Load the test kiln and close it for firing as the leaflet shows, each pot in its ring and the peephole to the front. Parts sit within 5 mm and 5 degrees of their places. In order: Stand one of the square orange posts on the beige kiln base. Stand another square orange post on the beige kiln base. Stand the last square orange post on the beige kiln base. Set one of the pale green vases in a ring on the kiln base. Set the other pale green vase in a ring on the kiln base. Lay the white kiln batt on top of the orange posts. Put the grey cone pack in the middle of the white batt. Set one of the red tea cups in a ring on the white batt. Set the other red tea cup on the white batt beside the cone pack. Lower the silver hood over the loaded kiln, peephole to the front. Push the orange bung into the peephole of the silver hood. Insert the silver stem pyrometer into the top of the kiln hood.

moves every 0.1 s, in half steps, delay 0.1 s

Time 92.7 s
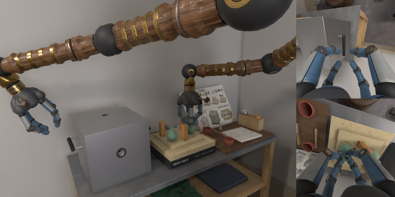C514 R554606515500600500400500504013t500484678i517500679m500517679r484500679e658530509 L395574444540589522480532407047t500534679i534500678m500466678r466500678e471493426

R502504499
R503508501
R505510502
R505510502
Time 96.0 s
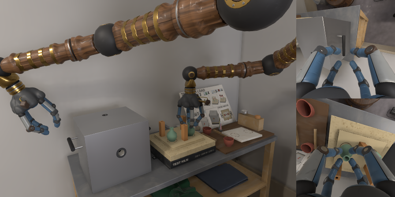C514 R554609516500600500400500504036t500472679i527500679m500528679r472500679e659531509 L395574444540589522480532407047t500534679i534500678m500466678r466500678e471493425

R502444499
R501436497
R499442498e491472513
R499456498e490474511
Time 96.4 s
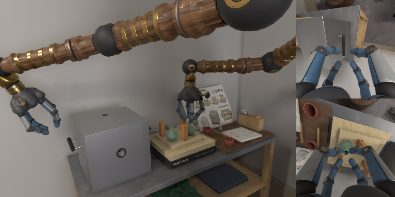C514 R554597516500600500400500504036t500472679i527500679m500528679r472500679e659526511 L395574444540589522480532407047t500534679i534500678m500466678r466500678e471493425

R502476499
hold
hold
hold
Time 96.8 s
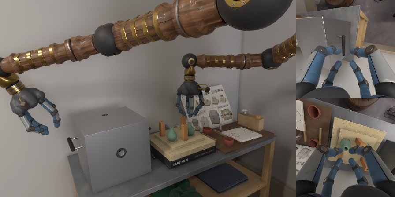C514 R554593516500600500400500504036t500472679i527500679m500528679r472500679e659524512 L395574444540589522480532407047t500534679i534500678m500466678r466500678e471492425

Rt500495499i504500500m500504500r496500500
hold
Rt500487504i509500503m500509503r491500503
Rt500487504i509500503m500509503r491500503
Rt500487504i509500503m500509503r491500503
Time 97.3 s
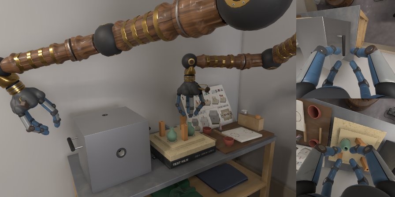C514 R554593516500600500400500504052t500462681i534500681m500534681r466500681e658524512 L395574444540589522480532407047t500534679i534500678m500466678r466500678e471492425

Rt500486502i509500502m500509502r491500502
Rt500486502i509500502m500509502r491500502
Rt500486502i509500502m500509502r491500502
Rt500486501i509500502m500509502r491500502
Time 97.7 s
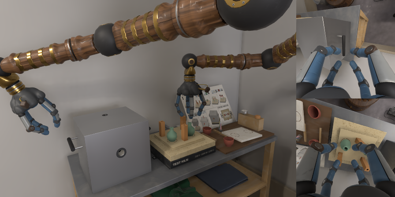C514 R554593516500600500400500504081t500445684i545500683m500545684r455500683e659524512 L395574444540589522480532407047t500534679i534500678m500466678r466500678e471492425

Rt500486501i508500501m500509502r492500501
Rt500486500i507500500m500509501r493500500
Rt500486499i506500500m500509501r494500500
R506498499t500486499i507500500m500509501r493500500
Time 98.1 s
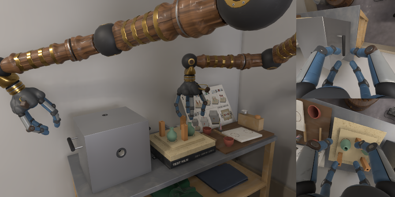C514 R554593516500600500400500504106t500429685i553500685m500554686r446500685e659524512 L395574444540589522480532407047t500534679i534500678m500466678r466500678e471492425

R520502504t500486498i507500500m500510500r493500500
R540506511500498500500t500486498i507500500m500510500r493500500
R563510518502490499500t500486497i507500500m500510500r493500500
R581514525502484499500t500489498i507500500m500510500r493500500
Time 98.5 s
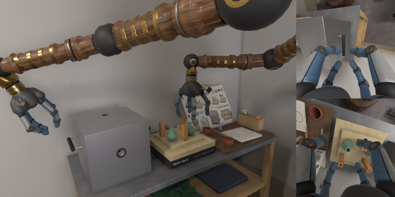C514 R559594517500600500400500502140t500409683i562500685m500568686r437500685e666525511 L395575444540589522480532407047t500534679i534500678m500466678r466500678e471492425

R591516527502482499500t500492499i507500500m500510500r494500500e578494493
R596516527502482499500t500494499i506500499m500510499r494500499e581492490
R596516527502484499500t500494499i506500499m500510499r494500499e580496483
R596518527502484499500t500494499i506500499m500510499r494500499e577494481
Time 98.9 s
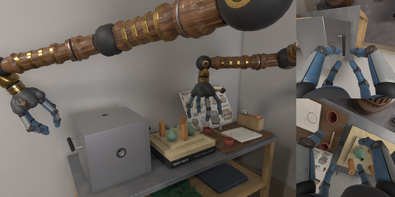C514 R579598524500600502401500489163t500397681i570500684m500580686r430500684e685524508 L395574444540589522480532407047t500534679i534500678m500466678r466500678e471493425

R596518527502484499500t500495499i507500499m500510499r494500499e574490480
R594518528502484499500t500495498i507500499m500510498r494500499e572486479
R595516530502484499500t500494498i507500499m500510498r494500499e568488476
R596516527502484499500t500496499i507500499m500510498r493500499e566490472
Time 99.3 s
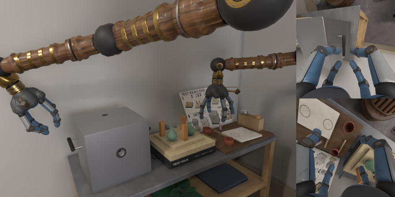C514 R597602529500600503403501478180t500391679i577500683m500590685r424500683e699523504 L395574444540589522481532407047t500534679i534500678m500466678r466500678e471493425

R595518525502486499500t500497500i506500499m500509498r493500499e564486471
R596516527504486498500t500497499i506500498m500509497r494500498e558488469
R594518528504484498500t500496498i506500498m500507497r494500498e556486468
R593520526502482499500t500498499i506500498m500507497r494500498
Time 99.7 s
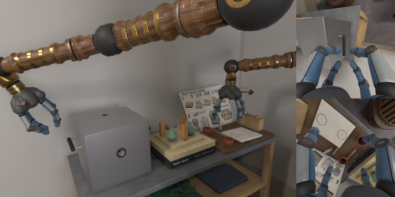C514 R620606537500600505406502465196t500385678i585500681m500603682r415500681e719519495 L396574444540589522480532407047t500534679i534500678m500466678r466500678e471493425

R589522526502482499500i507500498m500507497r493500498
R581526523502486499500t500501500i507500498m500507497r493500498
R558530516502492499500t500502501i505500499
R532530508
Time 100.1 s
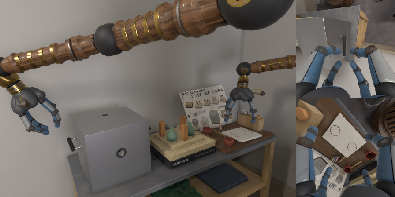C514 R639612543500600506411503454196t500384677i593500679m500611678r407500679e728518487 L396574444540589522480532407047t500534679i534500678m500466678r466500678e470493425

R512518501t500502501
hold
hold
Rt500501500
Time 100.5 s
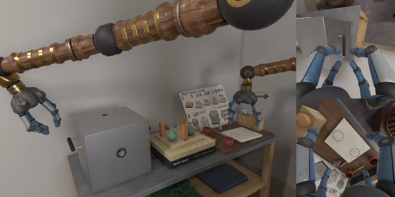C514 R641615543500600506412503453196t500386678i595500679m500613677r406500679e728519487 L396574444540589522480532407047t500534679i534500678m500466678r466500678e471493425

hold
Rt500501500
hold
R499498498
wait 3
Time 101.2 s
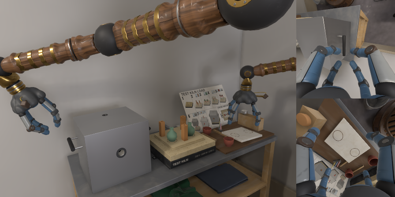C514 R641615543500600507412503453196t500388678i595500679m500613677r406500679e728519487 L396574444540589522480532407047t500534679i534500678m500466678r466500678e471493425

R502516499493500503500t500501500
R503536501484500507500
R503552501486500508500
R502560499492500506500e479530503
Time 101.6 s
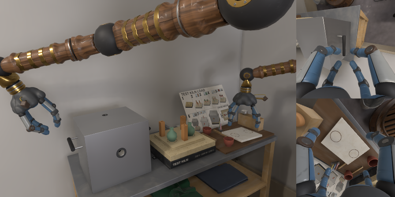C514 R641621544496600499412496453196t500389678i595500679m500613677r406500679e727521487 L396574444540589522480532407047t500534679i534500678m500466678r466500678e471493425

R501562497
R501560497
R501548497
R501536497
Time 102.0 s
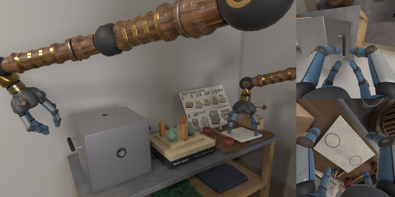C514 R641635543495600496412493453196t500389678i595500679m500613677r406500679e723529486 L396574444540589522480532407047t500534679i534500678m500466678r466500678e471493425

R501526497
R501520497
hold
hold
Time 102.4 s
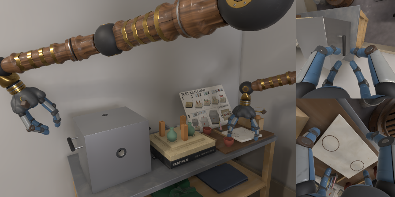C514 R641640543495600497412494453196t500389678i595500679m500613677r406500679e722531485 L396574444540589522480532407047t500534679i534500678m500466678r466500678e471493425

hold
Rt500510501i495500500m500491502r506500500
Rt500515501i489500500m500485502r512500500
Rt500515500i488500500m500486501r513500500
Rt500500499i489500500m500488500r506500500
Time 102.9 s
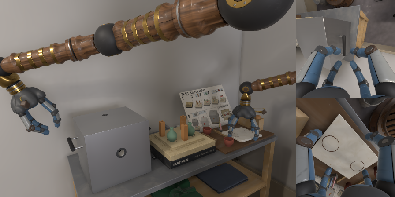C514 R641640543495600497412494453188t500397679i590500679m500604679r411500679e722531485 L396574444540589522480532407047t500534679i534500678m500466678r466500678e471493425

Rt500498501i495500500m500501501r501500501
Rt500506502i495500500m500492502r507500500
Rt500519503i481501500m500477504r522500500
Rt500529503i467500497m500461503r536500497
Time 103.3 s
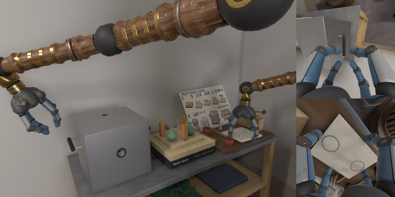C514 R641640543495600497412494453186t500397679i583500679m500602679r417500679e722531485 L396574444540589522480532407047t500534679i534500678m500466678r466500678e471493425

Rt500531503i462500496m499456503r540500495
hold
R499490498
R499476498
R499456498
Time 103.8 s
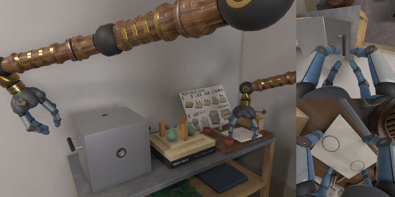C514 R641639543495600497412494453183t500399679i581500679m500601679r418500679e722531485 L396574445540589522480532407047t500534679i534500678m500466678r466500678e471493425

R501436497e509468511
R498416496e511460515
R494400496e512454517
R479398492e504456523
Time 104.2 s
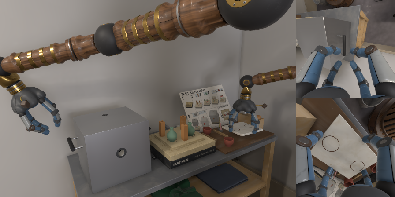C514 R641628543495600497412494453183t500399679i581500679m500601679r418500679e725525486 L396574445540589522480532407047t500534679i534500678m500466678r466500678e471492425

R460402489e489462529
R439416482e472468539
R421432476499500498500
R409452473
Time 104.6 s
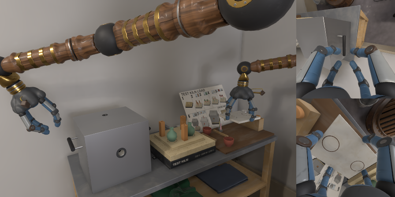C514 R633608541495600497412494453183t500399679i581500679m500601679r418500679e725516491 L396574444539589522480532407047t500534679i534500678m500466678r466500678e471493425

R402468472
R401476470502498499500
R400480468e418504546
R400480468502500499500e415500545
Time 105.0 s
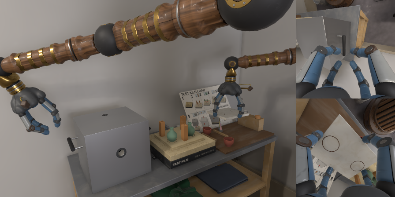C514 R612601535497600498412496453183t500399679i581500679m500601679r418500679e712516500 L395574445540589522480532407047t500534679i534500678m500466678r466500678e471493425

R400480468e412498542
R400480468
R401480470500498500500i463499496r539499496
R403480469502500499500
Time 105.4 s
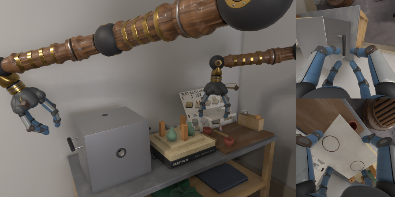C514 R590598529498600498411497454183t500399679i581500679m500601679r418500679e694516509 L395574445540589522480532407047t500534679i534500678m500466678r466500678e471493426

R403480469502500499500e400496526
R401478470e398494522
R401478470502500499500e397494516
R403480469e395494510
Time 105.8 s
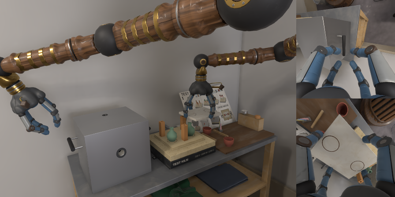C514 R567594522499600499412498453183t500399679i581500679m500601679r418500679e672516514 L395574444540589522480532407047t500534679i534500678m500466678r466500678e471493426

R404482471e395492506
R411488472503498501500e403496500
R423496476e414500495
R445508481e435506492
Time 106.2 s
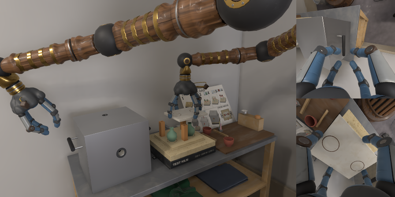C514 R544592516501600500412500453183t500399679i581500679m500601679r418500679e646514515 L395575444540589522480532407047t500534679i534500678m500466678r466500678e471492426

R472518491501500502500e464510492
R492518497e482508495
hold
hold
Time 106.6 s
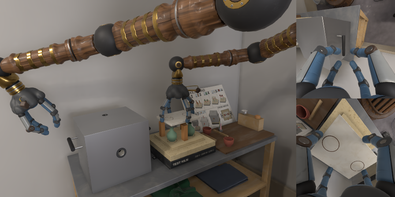C514 R537596514501600500412501453183t500399679i581500679m500601679r418500679e642516514 L395575444540589523480532407047t500534679i534500678m500466678r466500678e471492426

R504494498
hold
R504498498
R504502498
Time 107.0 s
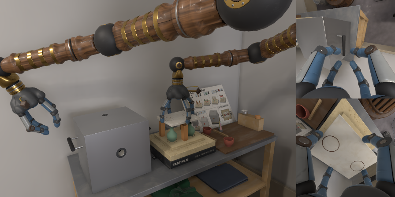C514 R537596514500600500412500453183t500399679i581500679m500601679r418500679e642516514 L395574444540589522480532407047t500534679i534500678m500466678r466500678e471493426

R505504498
R505504498
R505504498502502499500i463498496r539498495
R504506498
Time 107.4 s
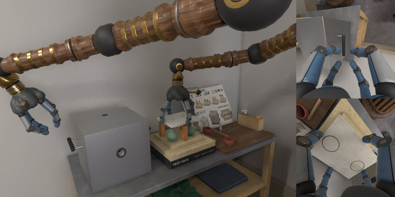C514 R538598514500600500412500453183t500399679i581500679m500601679r418500679e642517514 L395574444540589522480532407047t500534679i534500678m500466678r466500678e471493426

R504506498
R504506498
R504504498501500502500
hold
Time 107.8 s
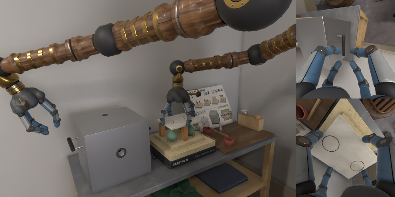C514 R538600514501600501411501454183t500398679i581500679m500601679r418500679e642518513 L395574444540589522480532407047t500534679i534500678m500466678r466500678e471492426

hold
hold
Rt500499501i510500499m500509498r489500499
Rt500502502i514500498m500512496r486500498
Rt500505503i514500498m500514495r486500498
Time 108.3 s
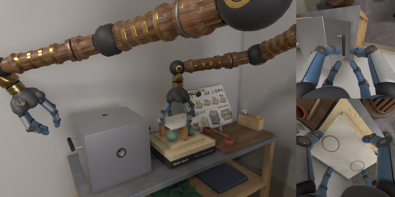C514 R538600514501600501411501454187t500397679i584500679m500604678r415500679e642518513 L395574444540589522480532407047t500534679i534500678m500466678r466500678e471493426

R502504499t500505503i510500499m500511496r490500499
Rt500503503i503500501m500504500r497500501
Rt500499501
Rt500492497i500500501m500500501r500500501
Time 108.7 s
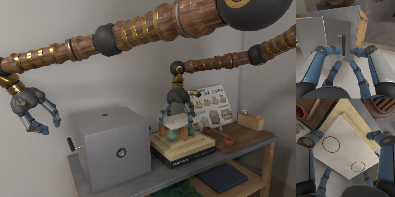C514 R538601514500600501411501454196t500398681i596500678m500616675r403500678e642519513 L395574444540589522480532407047t500534679i534500678m500466678r466500678e471493426

Rt500483493i500500501
Rt500481491
Rt500490496m500501500
R504498498t500500501i501500500
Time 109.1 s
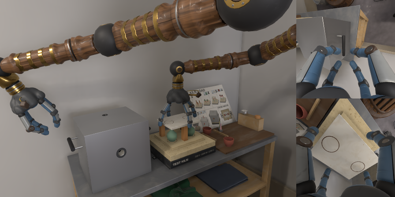C514 R538601514500600501411501454196t500380674i596500679m500616675r403500679e642519513 L395574444540589523481532407047t500534679i534500678m500466678r466500678e471493426

Rt500505503
Rt500505502
Rt500504501
R504498500
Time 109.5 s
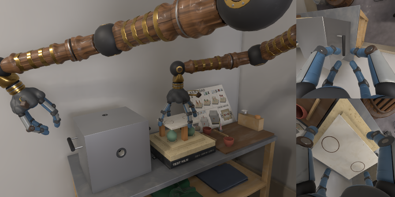C514 R538601514500600501411501454196t500384676i597500679m500617675r403500679e642519513 L395574444540589522480532407047t500534679i534500678m500466678r466500678e471493426

hold
hold
hold
R504482498
R504464498
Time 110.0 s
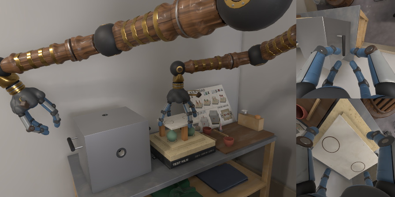C514 R538601514500600501411501454196t500386677i597500679m500617675r403500679e642519513 L395574444540589522480532407047t500534679i534500678m500466678r466500678e471493426

R504446498
R502438499e493468510
R502444499e489468509
R501458497
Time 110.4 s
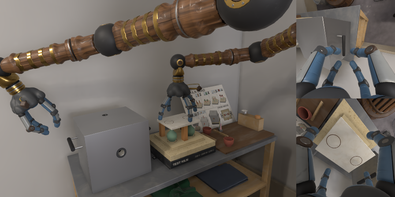C514 R538591514500600501411500454196t500386677i597500679m500617675r403500679e643514515 L395574444540589522480532407047t500534679i534500678m500466678r466500678e471492426

R504478498
hold
hold
hold
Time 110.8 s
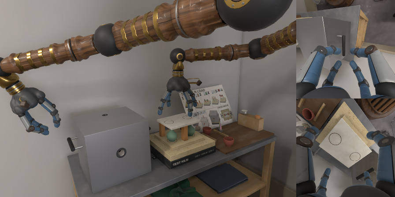C514 R538585514500600501411501454196t500386677i597500679m500617675r403500679e643511516 L395574444540589522480532407047t500534679i534500678m500466678r466500678e471493426

Rt500509503i486500502m500492503r514500502
Rt500521507m500486505
Rt500521507i486500502m500486505r514500502
Rt500522506i486500501m500486505r514500501
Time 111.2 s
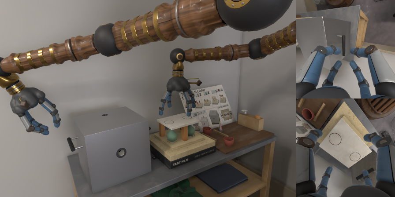C514 R538585514500600501411501454188t500400682i585500681m500608679r415500680e643511516 L395574444540589522480532407047t500534679i534500678m500466678r466500678e471493426

Rt500522504i486500501m500488503r514500501
Rt500522503i486500500r514500500
Rt500518501i486500499m500494500r514500499
Rt500513500i486500499m500495500r514500499
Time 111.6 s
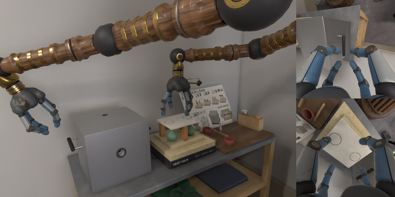C514 R538585514500600501411501454144t500430687i567500681m500594682r433500681e643511516 L395574444540589522480532407047t500534679i534500678m500466678r466500678e471493426

Rt500509499i486500499m500495500r513500499
Rt500508498i488500499m500495500r512500499
Rt500507497i488500498m500495500r511500499
Rt500507497i490500499m500495500r510500499
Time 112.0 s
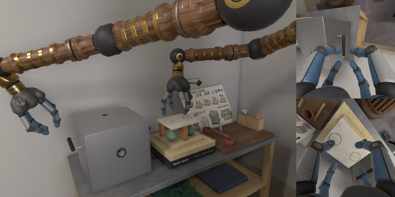C514 R538585514500600501411501454127t500441686i553500680m500588682r447500680e643511516 L395574444540589522480532407047t500534679i534500678m500466678r466500678e471493426

R504498500t500508496m500496499r507500499
R518500510t500509496m500496499
R536504521t500508496m500496499
R558510535500506500500m500495499
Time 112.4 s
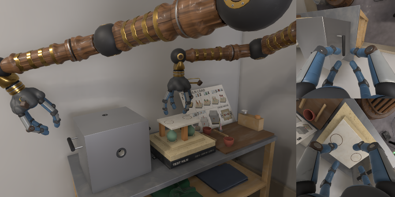C514 R540586515500600501411501454111t500452681i545500679m500582681r455500679e644511516 L395575444540589523480532407047t500534679i534500678m500466678r466500678e471493426

R574512548500512500500m500495499e560506501
R584514554500514500500m500495499e571502501
R585514556500514500500m500495499e567504498
R585514556498512501500m500495499e566508495
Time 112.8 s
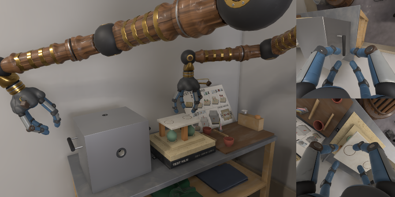C514 R556589526500600501408500461102t500455679i545500679m500576680r455500679e658512516 L395574444540589522480532407047t500534679i534500678m500466678r466500678e471492426

R585512556500512500500e563504494
R585514556499512498500
R585514556499512498500
R585514558500512500500
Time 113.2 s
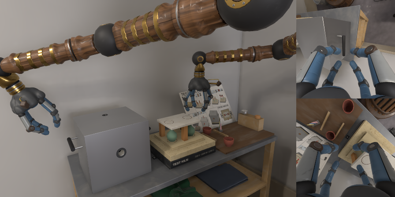C514 R576593540500600500404500471098t500455679i545500679m500573679r455500679e678514514 L395574444540589523481532407047t500534679i534500678m500466678r466500678e471493425

R586514555500512500500e552502488
R586514555500512500500e547500488
R585514556502512499500e541500488
R582518555500512500500e536502488
